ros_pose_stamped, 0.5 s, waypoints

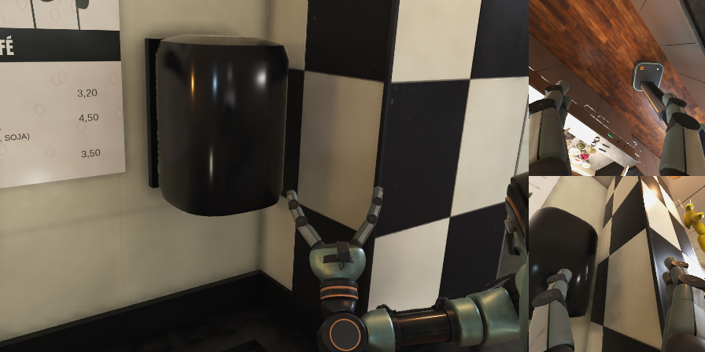R 325 -527 1320, 13 -65 75, -99 -13 6, 126, tips 0 -75 145, 12 74 147, -12 75 147. L 322 499 1450, 0 0 -100, 0 -100 0, 126, tips 0 75 145, 12 -74 147, -12 -74 147. Camera 301 339 1606, 16 -95 -28, -98 -18 4
right_pose: {position: {x: 0.3247, y: -0.5270, z: 1.3195}, orientation: {x: 0.283, y: -0.209, z: 0.696, w: 0.627}}
right_gripper: {position: 0.1261}
right_thumb: {thumb_x: 0.0000, thumb_y: -0.0746, thumb_z: 0.1454}
right_index: {index_x: 0.0115, index_y: 0.0738, index_z: 0.1467}
right_middle: {middle_x: -0.0115, middle_y: 0.0746, middle_z: 0.1468}
left_pose: {position: {x: 0.3223, y: 0.4990, z: 1.4499}, orientation: {x: 1.000, y: 0.000, z: -0.001, w: 0.000}}
left_gripper: {position: 0.1261}
left_thumb: {thumb_x: 0.0000, thumb_y: 0.0751, thumb_z: 0.1454}
left_index: {index_x: 0.0115, index_y: -0.0741, index_z: 0.1465}
left_middle: {middle_x: -0.0115, middle_y: -0.0741, middle_z: 0.1465}

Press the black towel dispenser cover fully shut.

right_pose: {position: {x: 0.3162, y: -0.5143, z: 1.3195}, orientation: {x: 0.279, y: -0.207, z: 0.697, w: 0.627}}
right_thumb: {thumb_x: 0.0000, thumb_y: -0.0749, thumb_z: 0.1453}
right_index: {index_x: 0.0115, index_y: 0.0736, index_z: 0.1468}
right_middle: {middle_x: -0.0115, middle_y: 0.0737, middle_z: 0.1470}
left_pose: {position: {x: 0.3226, y: 0.4972, z: 1.4499}, orientation: {x: 1.000, y: 0.000, z: 0.000, w: 0.000}}
